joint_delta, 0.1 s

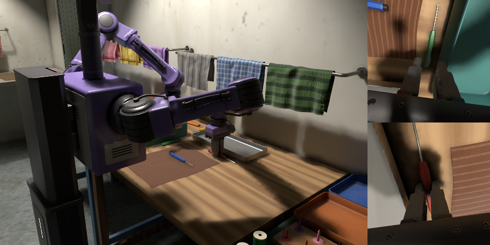R joints 103 30 65 99 -57 -84 -2, 494 -98 12, 0 0 -100, -100 1 0, 13. L joints 146 15 35 115 -27 -62 72, 426 116 92, 0 7 -100, 1 100 7, 27. Torso joints 663. Base. Camera -330 -939 536, 58 75 -32, 79 -62 -1

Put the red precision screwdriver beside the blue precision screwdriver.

R516502503506517489505497 L500500500501500500500500 B500500500
